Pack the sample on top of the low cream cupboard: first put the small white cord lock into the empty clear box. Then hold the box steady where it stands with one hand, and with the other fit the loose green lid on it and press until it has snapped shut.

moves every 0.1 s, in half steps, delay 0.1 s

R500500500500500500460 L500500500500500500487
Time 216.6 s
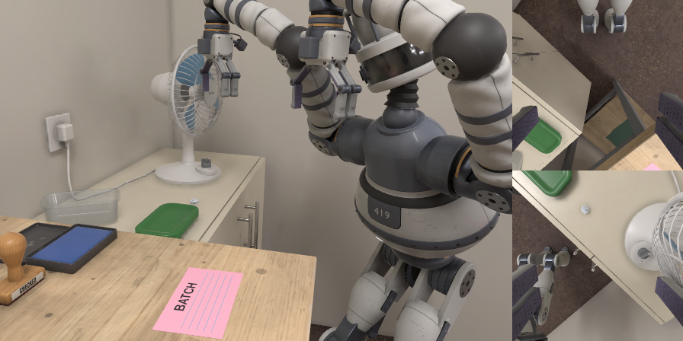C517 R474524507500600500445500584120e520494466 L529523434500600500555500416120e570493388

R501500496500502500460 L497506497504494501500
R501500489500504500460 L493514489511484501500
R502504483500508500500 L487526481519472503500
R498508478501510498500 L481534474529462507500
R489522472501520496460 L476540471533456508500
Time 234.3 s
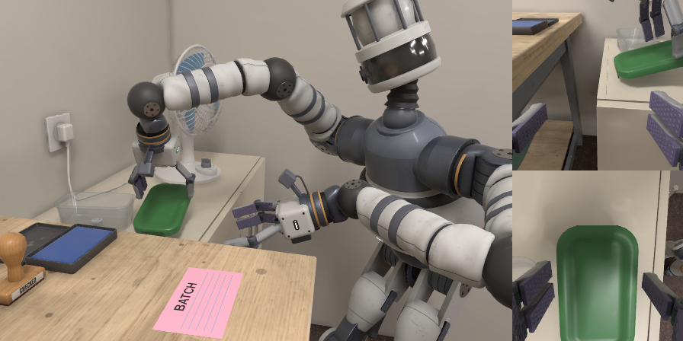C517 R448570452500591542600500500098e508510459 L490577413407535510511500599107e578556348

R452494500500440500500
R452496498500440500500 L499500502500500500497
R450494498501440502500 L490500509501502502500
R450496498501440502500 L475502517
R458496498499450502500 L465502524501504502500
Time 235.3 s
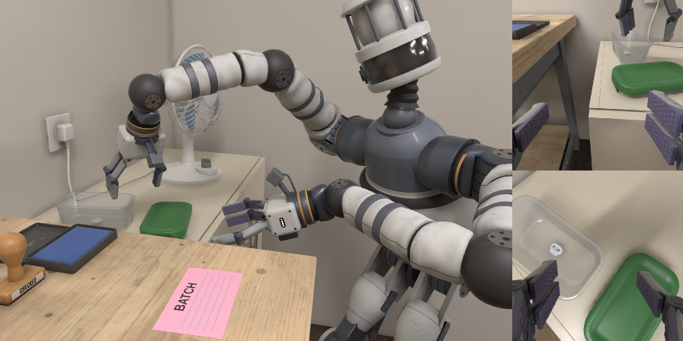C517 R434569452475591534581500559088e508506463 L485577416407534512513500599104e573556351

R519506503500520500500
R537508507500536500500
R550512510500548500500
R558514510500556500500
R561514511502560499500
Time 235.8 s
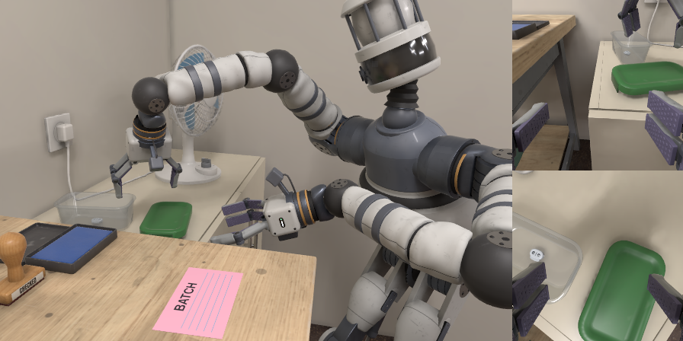C517 R443571454486591539594501533108e511506460 L485577417407534512513500599104e573556351

R554512509502552499500
R543510507501542498500
R526506504499526498500
R513504501
hold
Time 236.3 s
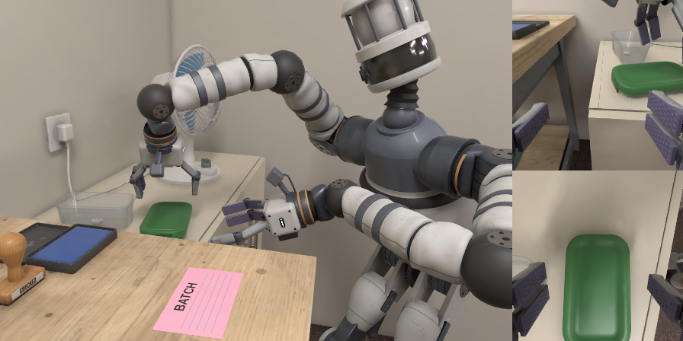C517 R452573455499591542600500503108e512507458 L485577417407534512513500599104e573556351

R500500500
hold
R498502501
R500512500
R501524502e493502504
R501538502e487504507
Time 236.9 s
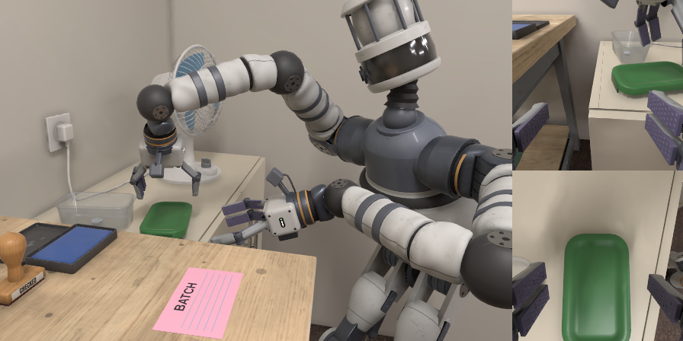C517 R452575455499591542600500503108e512507458 L485577417407534512513500599104e573556351

R498546501e486510504
R500550500e491514496
R500546500
R500540500
R500530500
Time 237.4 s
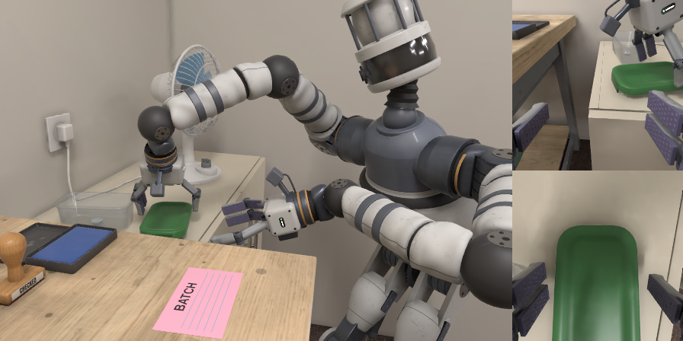C517 R452585455499591542600500503108e509510458 L485577417407534512513500599104e573556351

hold
hold
R500500500
R500500500500500500480
hold
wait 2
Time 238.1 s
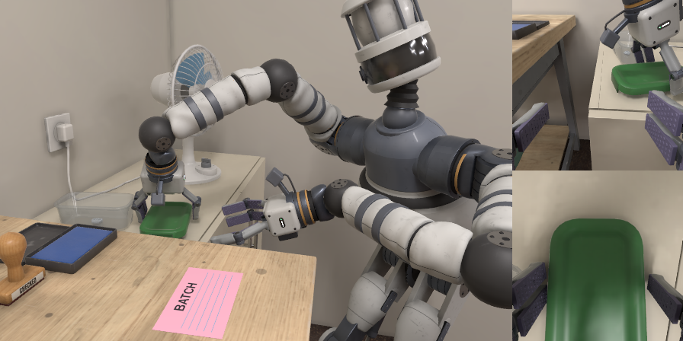C517 R452588455499591542600500503108e509511457 L485577417407534512513500599104e573556351

hold
hold
hold
hold
R500490500
R500474500
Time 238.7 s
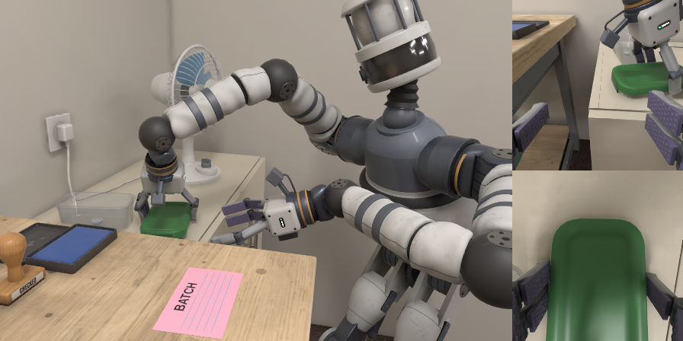C517 R452588455499591542600500503097e509511457 L485577417407534512513500599104e573556351

R499444498
R495424497500496500500
R483422498500480500500
R467438498500464500500
R454460497502450499500
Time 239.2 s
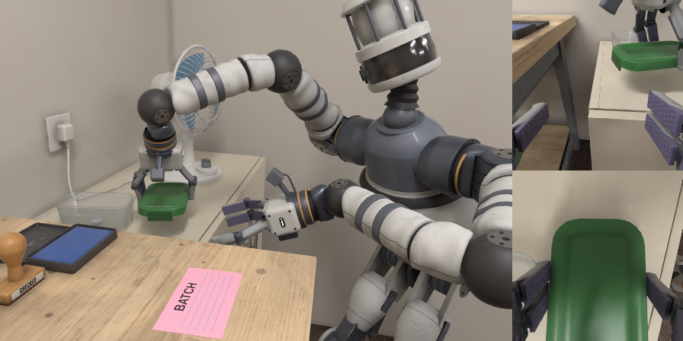C517 R449573455494591541599500515097e511505460 L485577417407534512513500599104e573556351

R449480495501444502500
R447492495501442502500
R447494495501442502500 L498500501
R447494495500442500500 L491500506
R447494495500440500500 L479500516500502500500
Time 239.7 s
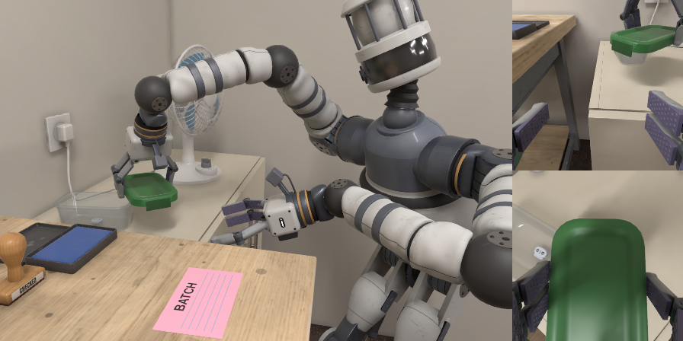C517 R436569454476590535581499559097e509504464 L484577417407534512513500599104e572556352

R447494495498442501500 L459502531501504502500
R447494495499442502500 L439502543501506504500
R447496495498442501500 L421504555502508506500
R449496495500442500500 L413504562502510506500
R449494495500440500500 L408504567502512506500
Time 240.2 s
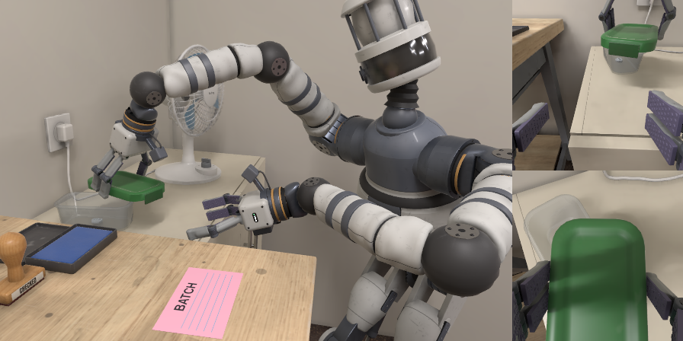C517 R424568452462591519544499590097e504502472 L469578427407531517518500598104e560558361

R447494495499442502500 L410504567502510506500
R445490494499446502500 L410504567502510508500
R443488494498452501500 L411506564502510508500
R451486494500468500500 L421518554502508506500
R464488497500484500500 L436530541501506504500
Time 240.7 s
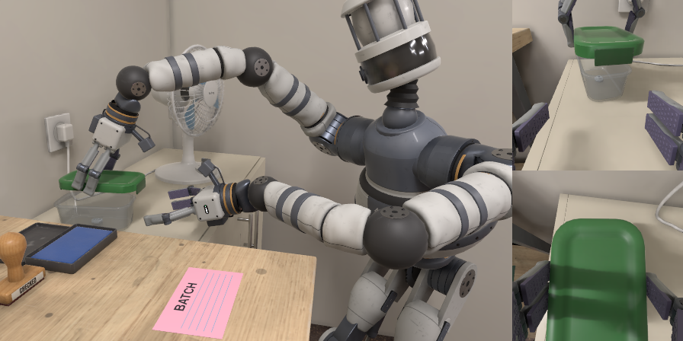C517 R411566451458591502504500600097e495507480 L447579442407527525526500597104e548559379

R481490499 L457534526
L476528512
L491516504
L496508501
hold
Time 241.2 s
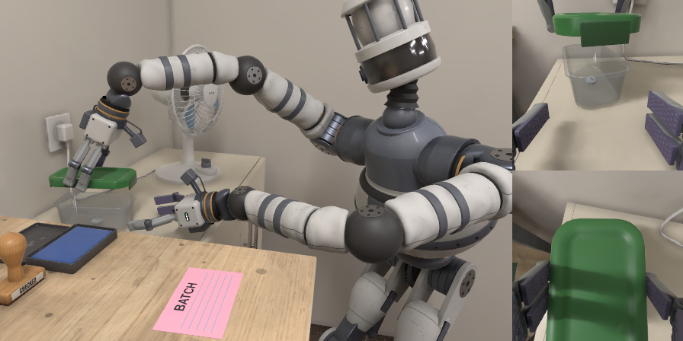C517 R408564451458591501502500600097e493510480 L441585446407526526527500596104e545563386

hold
hold
R501508502495500503500 L492502502
R501514502491500504500 L481504505
R502520506487500505500 L464508511498502501500
R503520505486500504500 L454510514
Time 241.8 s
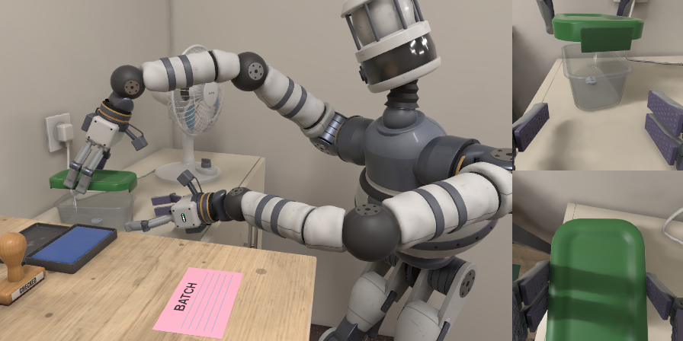C517 R409567451456590497502505600097e494507483 L437586447407526527528500596104e544563390

R503520505486500504500 L452508514
R503518503488500503500e501488527 L456504513
R502512501493500504500 L466502511
L473500507
L485498504
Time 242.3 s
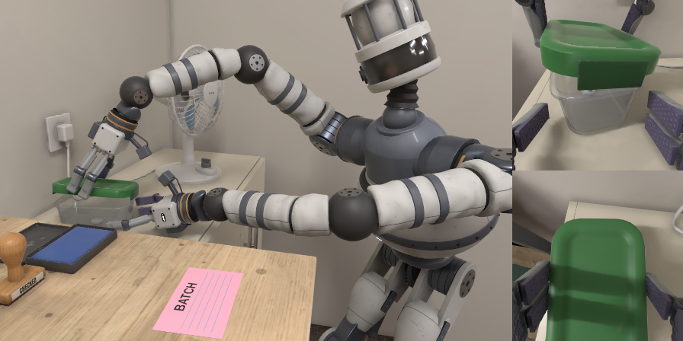C517 R409570452453588490502513599097e495504487 L428587450407526527528500596104e540561403

hold
hold
L500500500500500500470
hold
hold
hold
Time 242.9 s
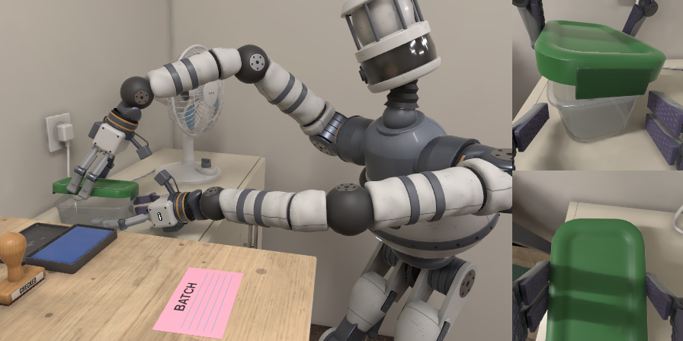C517 R409570452453588490502512599097e495504487 L427587450407526527528500596099e540560405

hold
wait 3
R501500502499498498500 L500500500500500500490
R501502502499496498500
R501506502
R501510502
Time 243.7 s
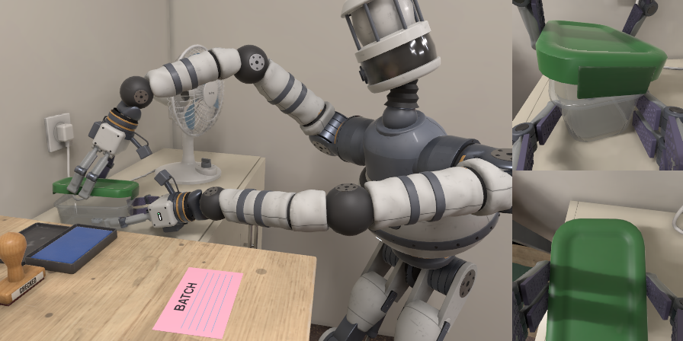C517 R409570452454588489500513599097e494504488 L427587450407526527528501596080e540560405

R499512502
R496508501
R494506500
R494506500499500496500
R496510501498498494500
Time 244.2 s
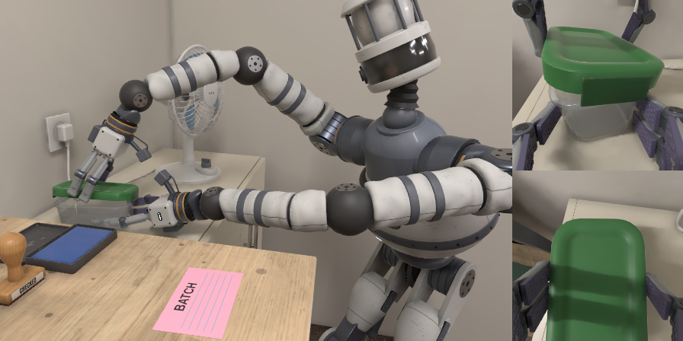C517 R408573452455588489500513599097e493506488 L427587450407526527528501596080e540560405

R500512500500498494500
R501510498
R500508494499500498500
R500504492501500498500
R500506494508500498500
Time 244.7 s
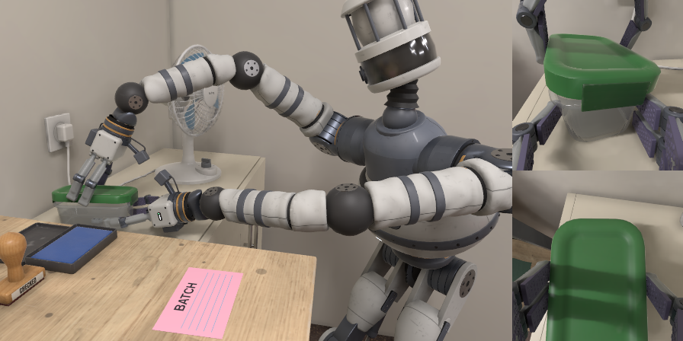C517 R408575452458590488500513599097e492509487 L427587450407526527528501596080e540561405

R500506494515500500500
R501510496517500502500
R501510496515500500500
R499510498510500499500
R500508500
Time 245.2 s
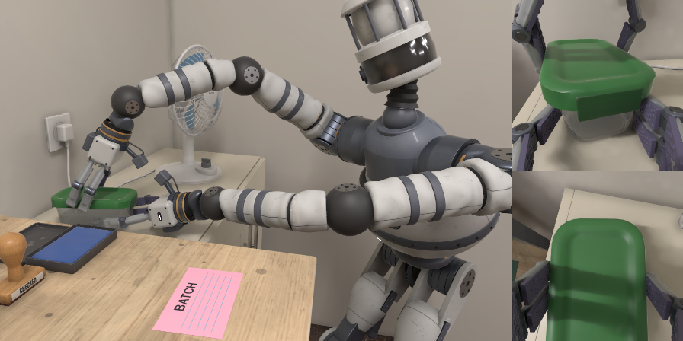C517 R408577451458591498499502600097e492512481 L427587450407526527528501596080e540561405

R501510502
R501512502
R501514502
R500520500
R500524500
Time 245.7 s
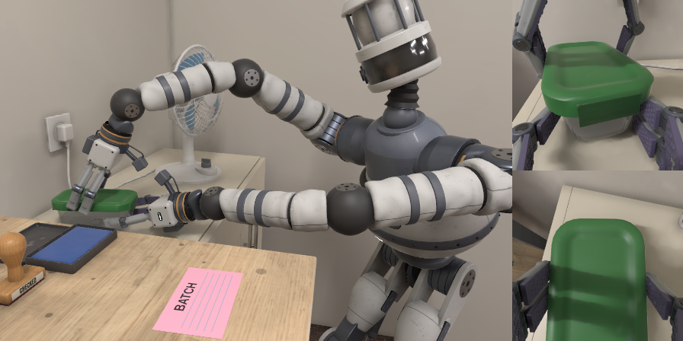C517 R408578451458591499499501600097e492512481 L427587450407526527528501596080e540560405

R500530500
R500534500
R500536500
R500536500
hold
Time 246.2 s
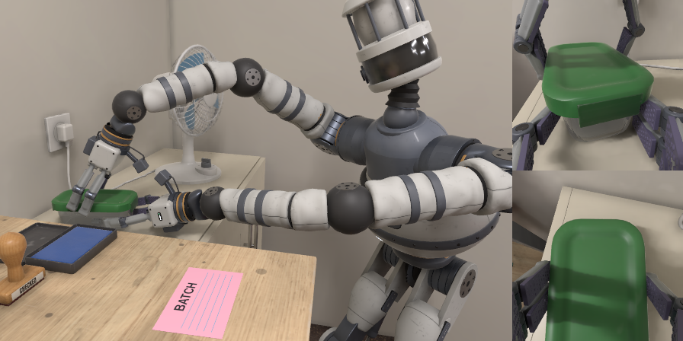C517 R408578451456590499500501600098e492512481 L427587450407526527528501596080e540560405

R500528500
hold
hold
R500512500
R500502500501500496519 L498500501500500500525
R500500500
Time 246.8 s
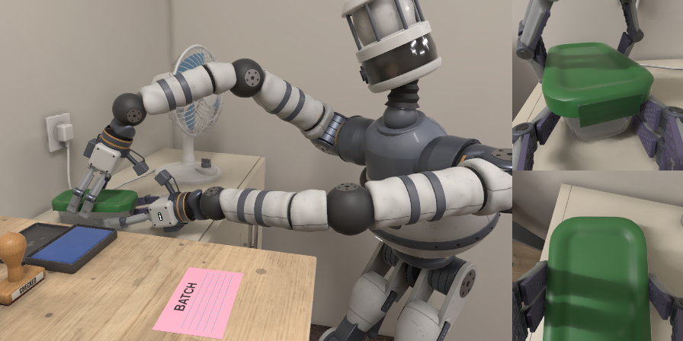C517 R408579451456590499499501600097e492512481 L427587450407526527528501596080e540561405

hold
hold
hold
hold
hold
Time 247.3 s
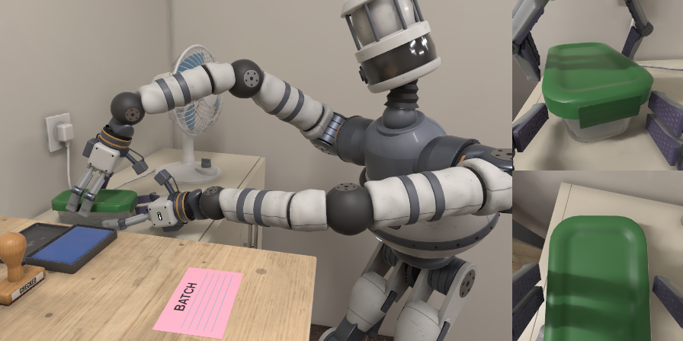C517 R408579451458591499499501600116e492512481 L427587450407526527528501596105e540560405

hold
R501500502 L502502499
R500492500 L510502497
R500478500 L521500494
R504456501 L540500486
R509438504 L559498481
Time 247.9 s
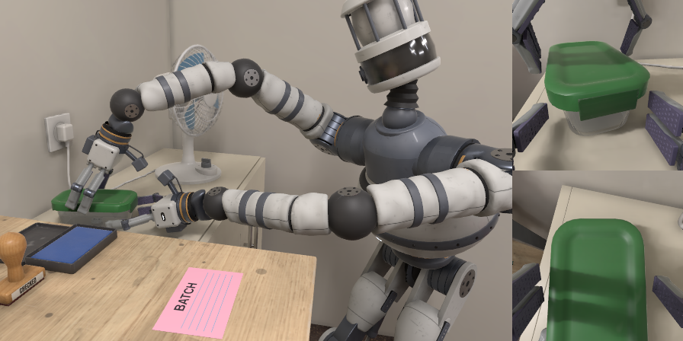C517 R408575451458591499499501600116e492511481 L431587449407526527528501596105e541562399

R518428508 L569490478
R526432512 L567482481
R526448512 L550482485
R519466510 L533486491
R507486504 L515494496
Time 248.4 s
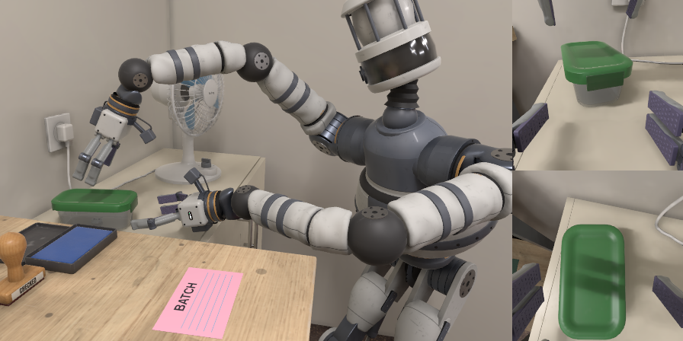C517 R413561453457590499499501600116e498502484 L444583445407526527528501596105e546563383

hold
R500500500
hold
hold
hold
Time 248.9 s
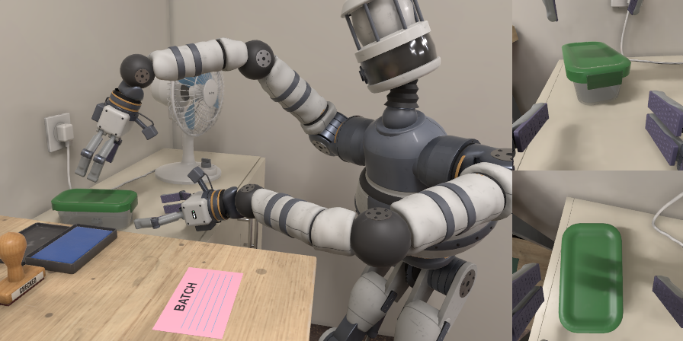C517 R414561454458591499500501600116e498501484 L445583445407526527528501596105e547562382

hold
hold
hold
hold
hold
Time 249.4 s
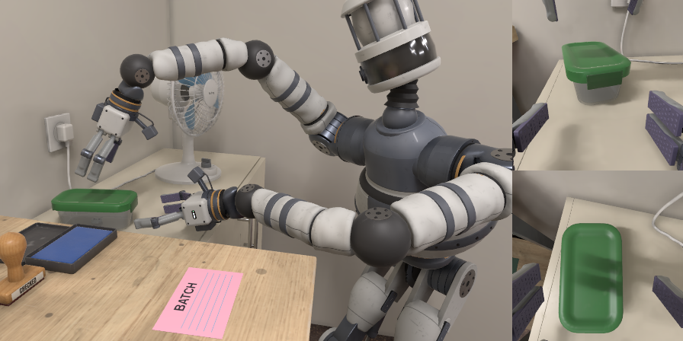C517 R414561453458591499500501600116e498501484 L445583445407526527528501596105e547562382

done
